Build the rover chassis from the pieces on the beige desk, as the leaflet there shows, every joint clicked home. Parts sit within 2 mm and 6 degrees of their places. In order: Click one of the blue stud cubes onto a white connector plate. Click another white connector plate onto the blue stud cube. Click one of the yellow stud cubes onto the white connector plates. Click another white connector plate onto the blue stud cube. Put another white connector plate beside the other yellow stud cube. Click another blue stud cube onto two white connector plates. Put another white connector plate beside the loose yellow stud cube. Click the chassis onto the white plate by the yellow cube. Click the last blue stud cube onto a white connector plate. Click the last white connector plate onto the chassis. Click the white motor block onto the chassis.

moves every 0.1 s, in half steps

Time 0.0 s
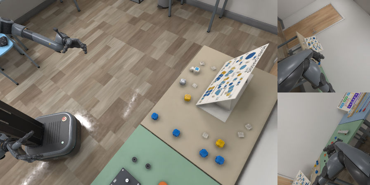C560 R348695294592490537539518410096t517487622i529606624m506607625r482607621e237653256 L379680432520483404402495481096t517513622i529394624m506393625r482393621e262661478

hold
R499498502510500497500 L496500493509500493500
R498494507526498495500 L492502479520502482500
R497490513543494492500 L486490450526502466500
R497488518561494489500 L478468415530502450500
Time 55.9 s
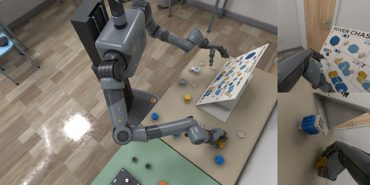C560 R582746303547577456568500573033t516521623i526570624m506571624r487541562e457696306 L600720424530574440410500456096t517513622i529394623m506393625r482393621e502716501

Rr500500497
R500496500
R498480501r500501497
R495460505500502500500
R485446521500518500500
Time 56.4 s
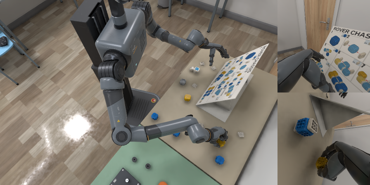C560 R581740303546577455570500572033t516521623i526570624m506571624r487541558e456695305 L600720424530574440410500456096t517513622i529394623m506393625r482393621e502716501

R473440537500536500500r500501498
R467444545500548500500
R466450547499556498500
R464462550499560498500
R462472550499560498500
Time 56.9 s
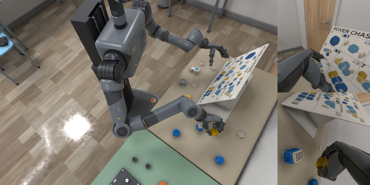C560 R570728315521577440595499532033t516521623i526570624m506571624r486542556e453709318 L600720424530574440410500456096t517513622i529394623m506393625r482393621e502716501

R459488553499556498500
R457500554500550500500
R463510546500536500500
R472516535498524501500
R485518519
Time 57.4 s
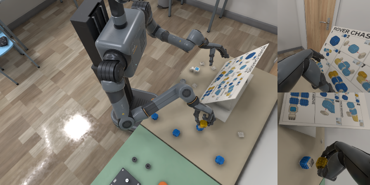C560 R560729326500577436600498497033t516521623i526570624m506571624r486542556e456717331 L600720424530574440410500456096t517513622i529394623m506393625r482393621e502716501

R496514507
R499508502
hold
R500500500
L501500502
hold
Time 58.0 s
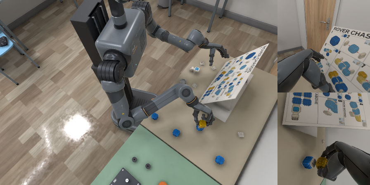C560 R560731326499576436600499497033t516521623i526570624m506571624r486542556e455718332 L600720425530574440410500456096t517513622i529394623m506393625r482393621e502716501

hold
hold
R501506502
R499510502502502501500
R498510501
R499508498
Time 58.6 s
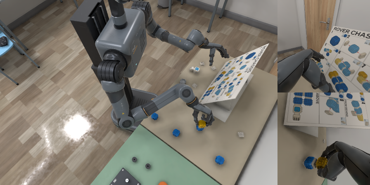C560 R560733327498577436600499496033t516521623i526570624m506571624r486542556e455718333 L600720425530574440410500456096t517513622i529394623m506393625r482393621e502716501

hold
hold
L499498498
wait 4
R498500501t505533489
R498502499
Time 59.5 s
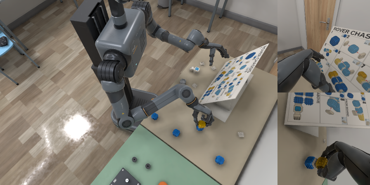C560 R559733326498577436600499496033t517521623i526570624m506570624r486542556e455718333 L600719424530574440410500456096t517513622i529394623m506393625r482393621e502716501

R498504499498500501500
R500504500
R500506500
R500506500
R500506500
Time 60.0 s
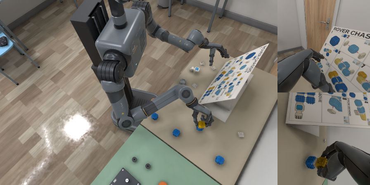C560 R559734326498577436600499496032t517521623i526570624m506570624r486542556e454718333 L600719424530574440410500456096t517513622i529394623m506393625r482393621e502716501

R500508500
R500510500
R498512501
R498514499
R500514500 L501500502
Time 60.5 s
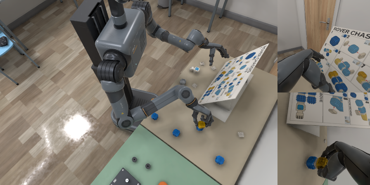C560 R559735326498576435600499496032t516521623i526570624m506570624r486542556e454718333 L600719424530574440410500456096t517513622i529394623m506393625r482393621e502716501

R500514500
R500518500
R499520498 L501502498
R501502498500500500500
R499500498501500502500t508533489
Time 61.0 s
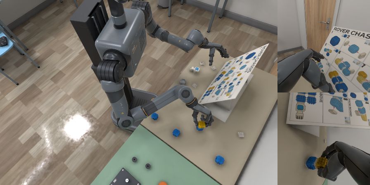C560 R560735327499576435600499496032t516521623i526570624m506570624r486542556e454718333 L600720425530574440410500456096t517513622i529394623m506393625r482393621e502716501

R499504498 L502500499
hold
hold
hold
R499486498502500501500
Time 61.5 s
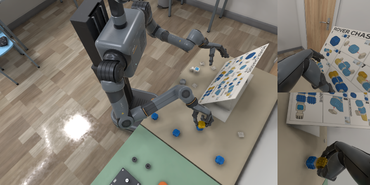C560 R559735327498576435600500496032t518521623i526570624m506570624r486542556e454718333 L600719425530574440410500456096t517513622i529394623m506393625r482393621e502716501

R502466491
R514460467500502500500
R525466443500504500500
R533476426500508500500
R535482419500514500500t502534489m500485495
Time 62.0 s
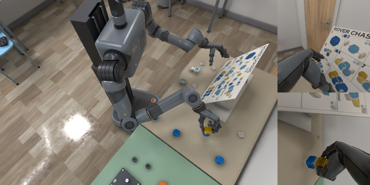C560 R565726313494577436600500491032t519521623i526570624m506569624r486542556e460716330 L600719425530574440410500456096t517513622i529394623m506393625r482393621e502716501

R537484417500522500500
R539484418500528500500
R541484416500534500500
R539484418500538500500
R536484423500538500500
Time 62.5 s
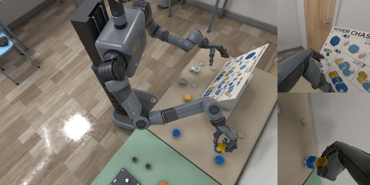C560 R575722291475577442592501462032t518521623i526570624m506570625r486542556e478709328 L600719425530574440410500455096t517513622i529394623m506393625r482393621e502716501

R534486428500534500500
R527494442498524501500
R517502458498514501500
R510508476499508498500
R504510493
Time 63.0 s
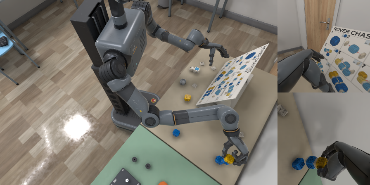C560 R581723279465577447584502446032t518521623i526570624m506570625r486542556e490701328 L600719425530574440410500456096t517513622i529394623m506393625r482393621e502716501

R500508500
hold
hold
hold
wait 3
R491496507499498502500
